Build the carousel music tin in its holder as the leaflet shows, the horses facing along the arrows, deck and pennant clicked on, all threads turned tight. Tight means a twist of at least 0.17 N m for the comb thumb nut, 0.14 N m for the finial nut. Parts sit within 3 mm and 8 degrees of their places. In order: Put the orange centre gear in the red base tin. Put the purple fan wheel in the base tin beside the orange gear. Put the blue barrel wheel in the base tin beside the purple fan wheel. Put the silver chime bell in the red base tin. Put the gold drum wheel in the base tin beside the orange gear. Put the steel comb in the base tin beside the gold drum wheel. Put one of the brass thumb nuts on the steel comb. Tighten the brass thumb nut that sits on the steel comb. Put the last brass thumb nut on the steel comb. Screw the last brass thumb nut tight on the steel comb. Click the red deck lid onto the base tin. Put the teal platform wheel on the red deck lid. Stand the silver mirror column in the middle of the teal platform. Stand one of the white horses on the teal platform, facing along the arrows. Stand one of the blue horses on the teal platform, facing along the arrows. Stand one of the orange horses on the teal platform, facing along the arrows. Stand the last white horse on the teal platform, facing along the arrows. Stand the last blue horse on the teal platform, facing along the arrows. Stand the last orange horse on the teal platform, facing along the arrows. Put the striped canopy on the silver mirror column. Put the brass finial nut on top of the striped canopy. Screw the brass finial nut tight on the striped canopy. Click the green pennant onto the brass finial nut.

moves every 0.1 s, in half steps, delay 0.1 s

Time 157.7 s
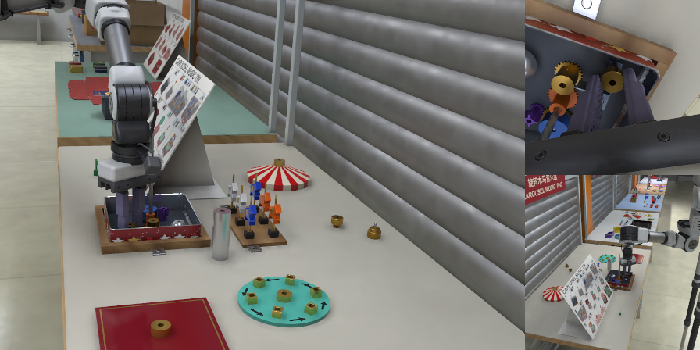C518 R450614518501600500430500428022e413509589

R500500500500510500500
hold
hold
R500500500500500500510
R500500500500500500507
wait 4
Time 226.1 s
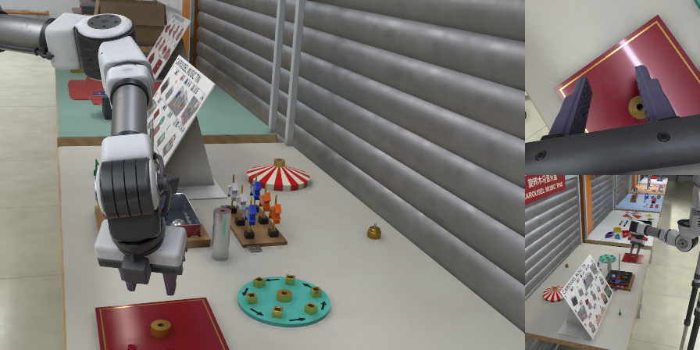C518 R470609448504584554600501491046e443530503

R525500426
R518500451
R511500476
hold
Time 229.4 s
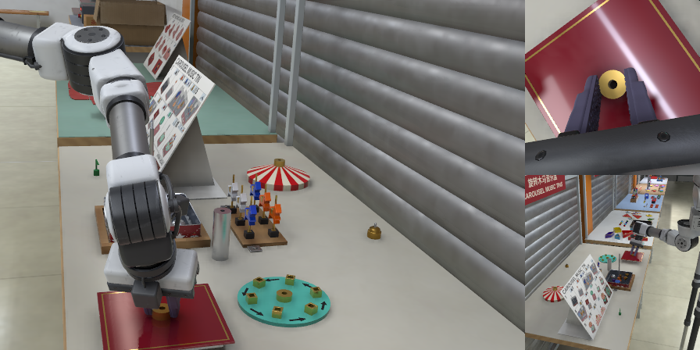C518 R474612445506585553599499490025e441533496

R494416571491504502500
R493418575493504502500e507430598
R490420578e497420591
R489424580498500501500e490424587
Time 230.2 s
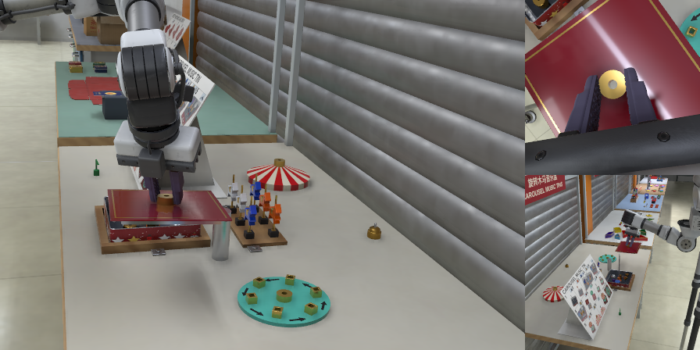C518 R472580475507589545599499486025e442505533

R482442593499496502500
R480446596498494501500e458472594
R480450598e453480599
R479454600496496501500
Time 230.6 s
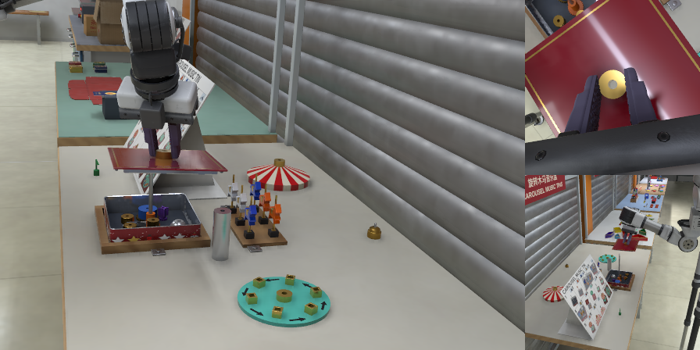C518 R468568493505590543599499489025e434497552

R477460600496496501500
R477466602
R474474605
R472484604506498500500
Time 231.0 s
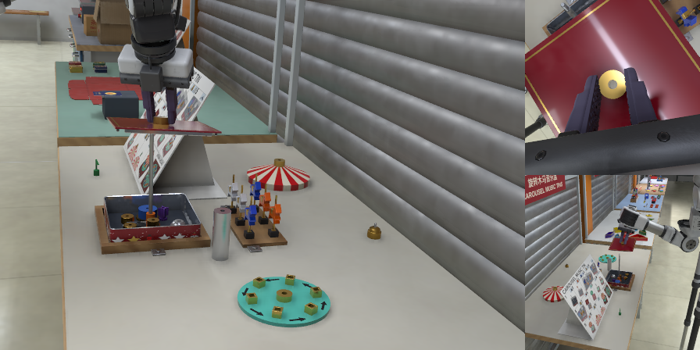C518 R464559514504591541600499491025e422493571

R470498596515498500500
R471508579521500500500
R479514552521500500500
R487514530517500499500
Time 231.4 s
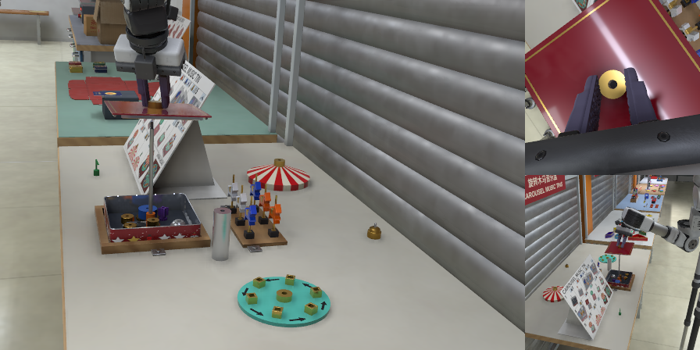C518 R458559534505587549600499491025e410489582

R495508511
hold
R500498500
hold
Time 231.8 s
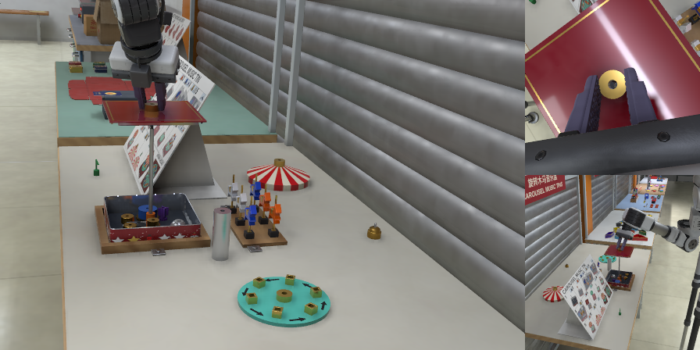C518 R457560537505584554600499492025e410489582

hold
R500504500
R500508500
R500514500
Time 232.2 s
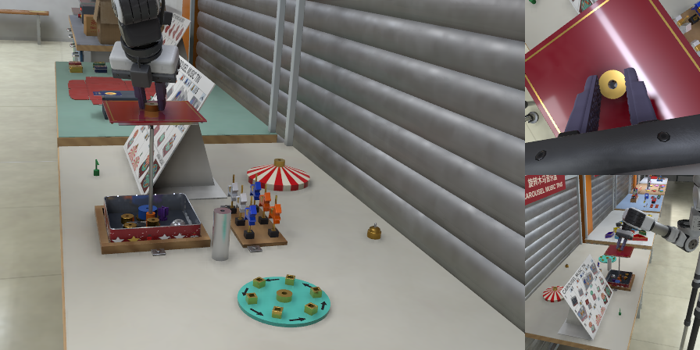C518 R457561537505584554600499492025e410489582

R500520500
R500526500
R500530500
R500530500
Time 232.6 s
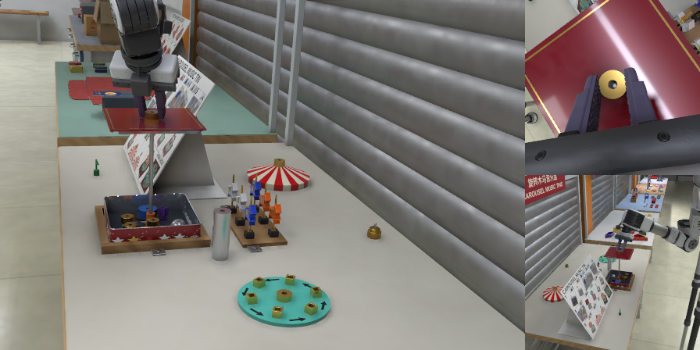C518 R457565537505584554600499492025e411491582

R498526499
R498518499
R500512500
hold
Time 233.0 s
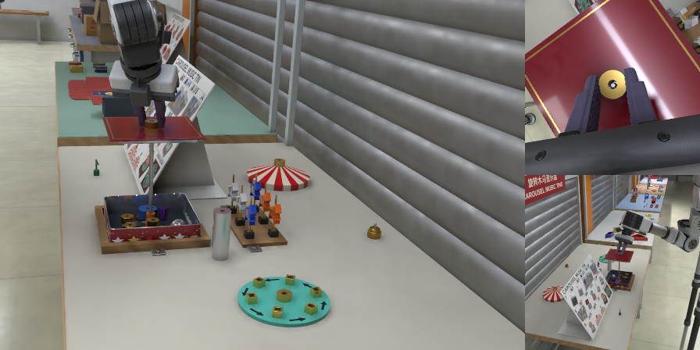C518 R457569537506584555600499492025e413493582

hold
R500508500
R500504500
R500502500
R499502502
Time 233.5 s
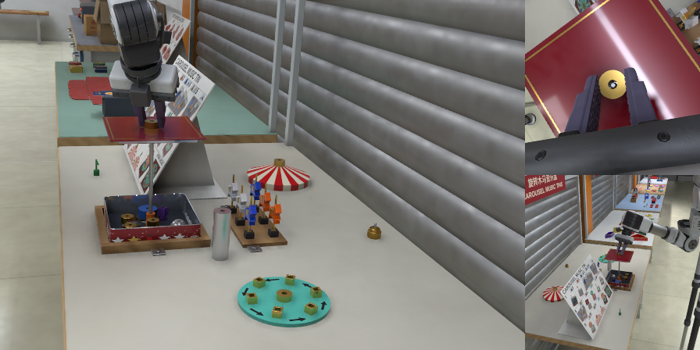C518 R457569537505584555600499492025e413493582

hold
hold
R498502499
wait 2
R499502498
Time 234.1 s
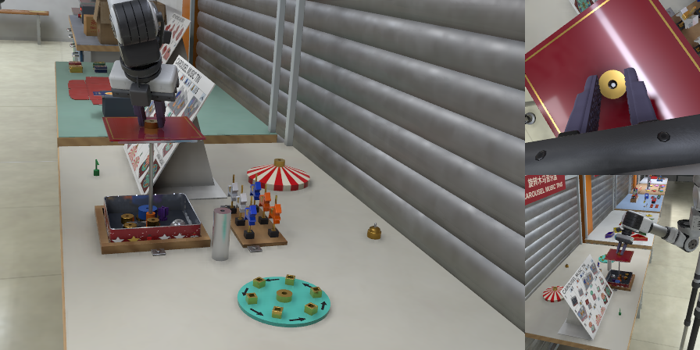C518 R457569537505584554600499492025e412493582

R501500498
hold
R502498499
hold
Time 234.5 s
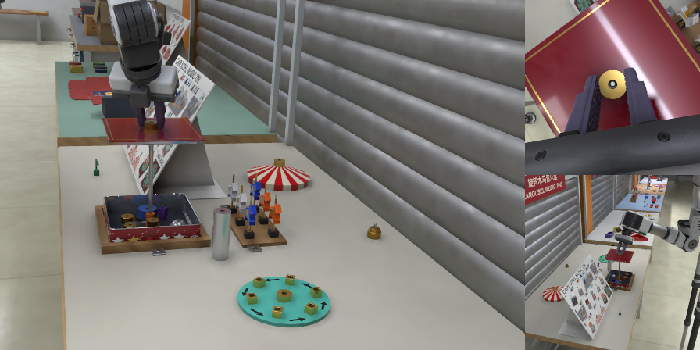C518 R457569537505584554600499492025e413493582

R504500501
hold
R501500502
hold
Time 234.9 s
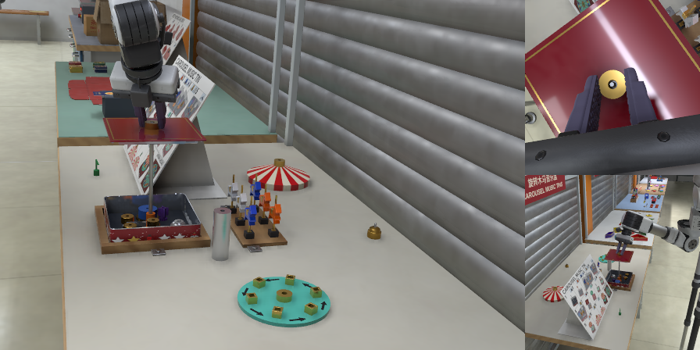C518 R457569537505584554600499492025e413493582

R499500502
hold
hold
R500502500
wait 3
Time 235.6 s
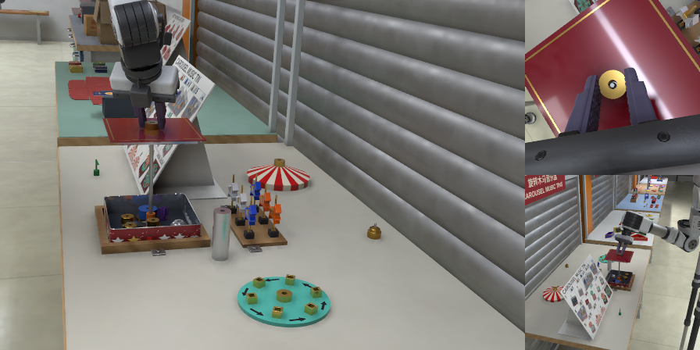C518 R457569537505584554600499492025e413493582

R500502500
R500504500
hold
R500506500
hold
hold
R500504500
hold
R499502502
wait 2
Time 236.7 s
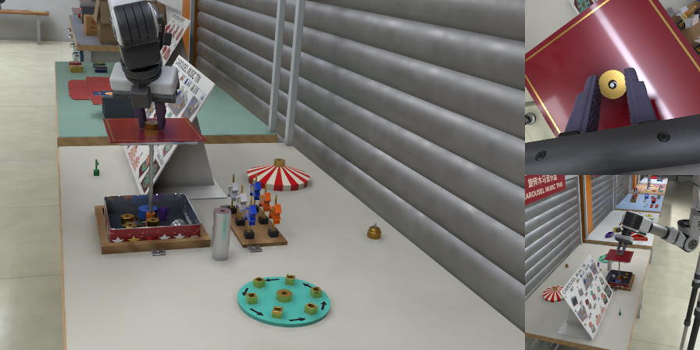C518 R457569537505584554600499492025e413493582

R498502501
hold
R496502499
hold
R499502498
hold
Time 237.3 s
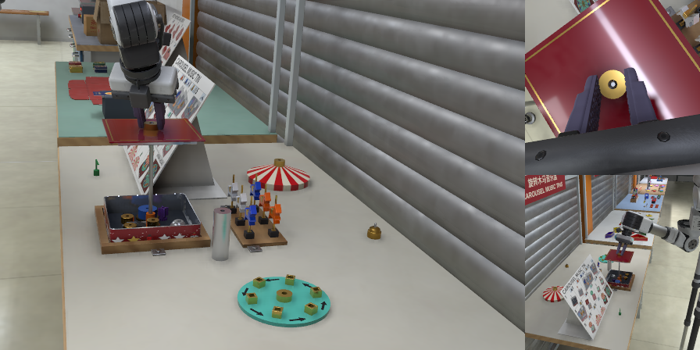C518 R457569537506584554600499492025e413493582

R501500498
R502500499
hold
R504500501
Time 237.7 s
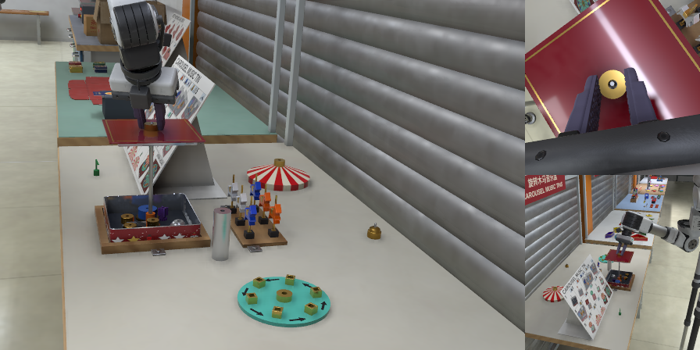C518 R457570537505584554600499492025e413493582

hold
R501498502
hold
R499500502
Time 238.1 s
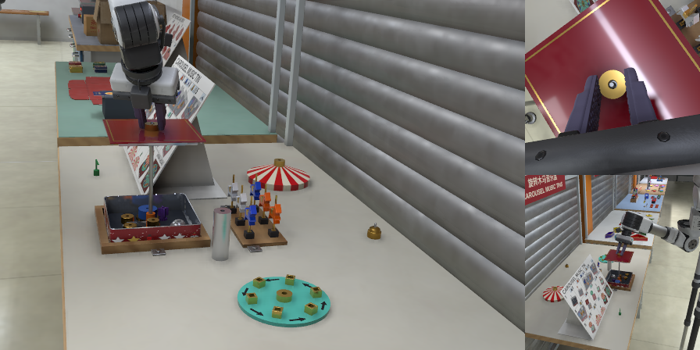C518 R457570537505584554600499492025e413493582

hold
R498502499
hold
R500502500
hold
